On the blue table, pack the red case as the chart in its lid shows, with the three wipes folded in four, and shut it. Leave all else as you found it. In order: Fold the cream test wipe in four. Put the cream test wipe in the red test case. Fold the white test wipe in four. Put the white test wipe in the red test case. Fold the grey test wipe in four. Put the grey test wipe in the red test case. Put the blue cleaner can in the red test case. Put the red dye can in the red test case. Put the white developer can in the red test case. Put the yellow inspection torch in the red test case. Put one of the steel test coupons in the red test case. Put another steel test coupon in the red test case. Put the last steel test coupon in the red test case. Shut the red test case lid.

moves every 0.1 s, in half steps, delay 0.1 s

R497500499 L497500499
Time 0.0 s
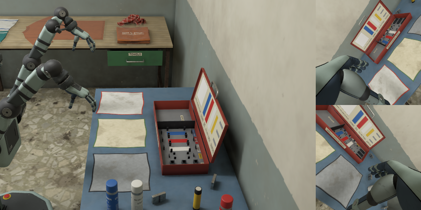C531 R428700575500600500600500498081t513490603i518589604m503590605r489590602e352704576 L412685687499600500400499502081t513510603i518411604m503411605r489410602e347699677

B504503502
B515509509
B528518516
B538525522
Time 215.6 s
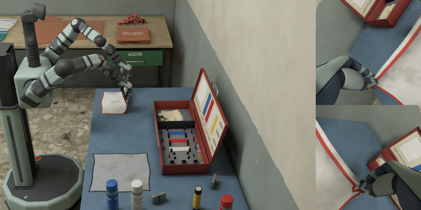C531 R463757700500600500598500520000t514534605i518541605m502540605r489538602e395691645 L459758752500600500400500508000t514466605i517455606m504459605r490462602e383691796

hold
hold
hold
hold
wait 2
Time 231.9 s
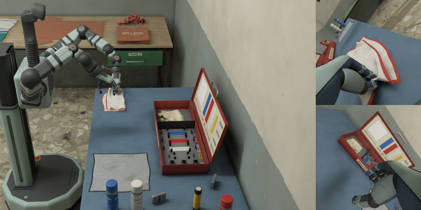C531 R444722648500600500600500508052t512507605i518572605m503572606r489572602e365690616 L441780750500600498492502600001t512471605i518458605m503458605r489461602e386708814

Lt501487495i499507497m500503498
Lt503477491i498512495m501506497
Lt503472488i498515493m501507496
hold
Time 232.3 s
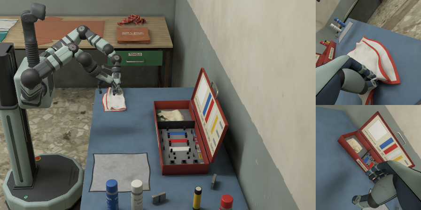C531 R444722648500600500600500508052t512507605i518572605m503572606r489572602e365690616 L441780750500600498492502600000t512470605i518459605m503458605r489461602e386708814

L497502499
L498502496
L497502495
L498502496
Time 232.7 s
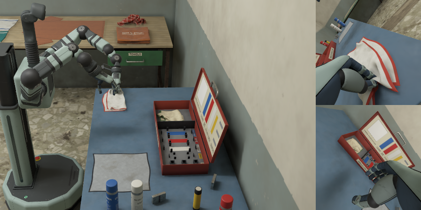C531 R444722649500600500600500508052t512507605i518572605m503572606r489572602e365690616 L441780750500600498492502600000t512469605i517458605m504458606r489461602e386708814

L498502496
L497502495
L497502495
L497502495
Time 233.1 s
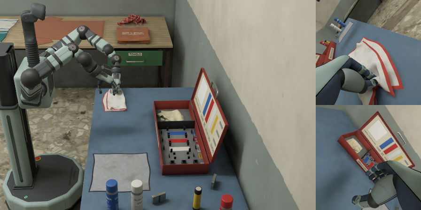C531 R444722649500600500600500508052t512507605i518572605m503572606r489572602e365690616 L441780749500600498492502600000t512469605i517458605m504458606r489461602e387708813

L497502495m500508496
L498502496
L500502496
L500502496
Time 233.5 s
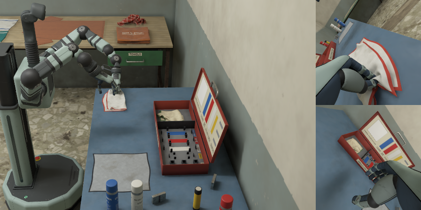C531 R444722649500600500600500508052t512507605i518572605m503572606r489572602e365690616 L441780748500600498492502600000t512469605i517458605m503458605r489461602e387708813

L497500495
L497500495
hold
L499502498
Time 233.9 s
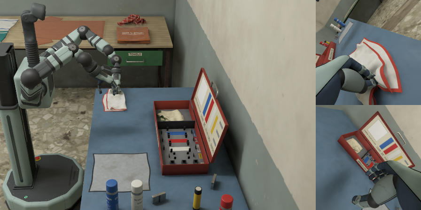C531 R444722648500600500600500508052t512507605i518572605m503572606r489572602e365690616 L441780747500600498492502600000t512469605i517458605m503459605r489461602e388708812

hold
L499500498
hold
hold
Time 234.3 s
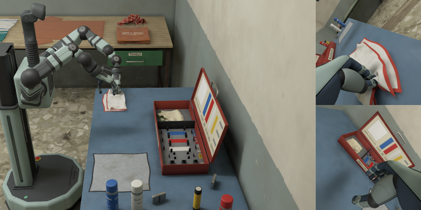C531 R444722648500600500600500508052t512507605i518572605m503572606r489572602e365690616 L441780746500600498492502600000t512469605i517458605m503459605r489461602e388708812

hold
hold
L498502501
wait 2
L499492494
L500482487502498499500
L501476484
L501474484
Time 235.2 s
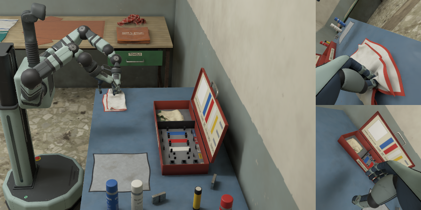C531 R444722648500600500600500508052t512507605i518572605m503572606r489572602e365690616 L441778744500600499491501600000t512469605i517458605m503459605r489461602e388707811

L502472486500498500500
L502470486
L502468486502498499500
L501466488502496499500
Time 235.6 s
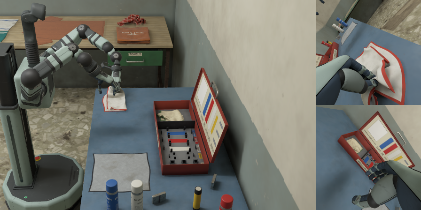C531 R444722648500600500600500508052t512507605i518572605m503572606r489572602e365690616 L442772741500600499490501600000t512469605i517458605m503459605r489461602e388705808

L500464491502494499500
L499462494500490500500
L500460496500488500500
L500458496499488498500
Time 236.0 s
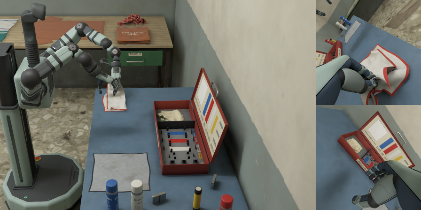C531 R444722648500600500600500508052t512507605i518572605m503572606r489572602e365690616 L443764739500600500484500599000t512469605i517458605m503459605r489461602e387701806

L500456496499488498500
L498454496500486500500
L498454496500486500500
L499454498500486500500
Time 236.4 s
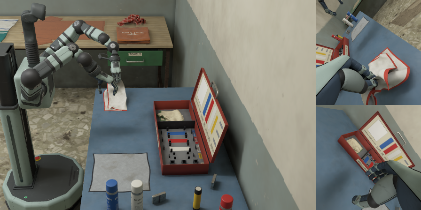C531 R444722648500600500600500508052t512507605i518572605m503572606r489572602e365690616 L443754738500600500474500597000t512469605i517458605m503459605r489461602e384697806

L499456498500484500500
L498458501500480500500
L497458503500474500500e487488501
L496458506500470500500
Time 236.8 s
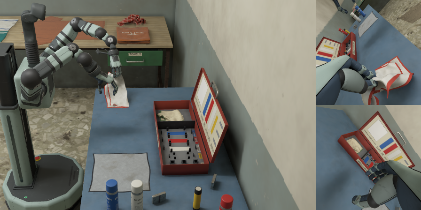C531 R444722648500600500600500508052t512507605i518572605m503572606r489572602e365690616 L444745737500600500461500592000t512468605i517458605m503459605r489461602e380692804

L496458511500470500500
L497460512500470500500
L498462514500470500500
L496462515500468500500
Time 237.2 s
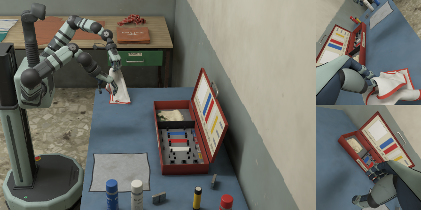C531 R444722648500600500600500508052t512507605i518572605m503572606r489572602e365690616 L443736740500600500440500580000t512468605i517458606m503458606r489461602e376689805

L496466515500468500500
L495468513500470500500
L495474513500472500500
L498478514500470500500
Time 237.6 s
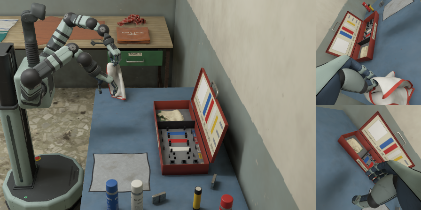C531 R444722648500600500600500508052t512507605i518572605m503572606r489572602e365690616 L443729743500600500423500564000t512468605i517458606m503459606r489461602e372685803

L498482514500472500500
L497482512500472500500
L495484513502472499500
L495484513502474499500
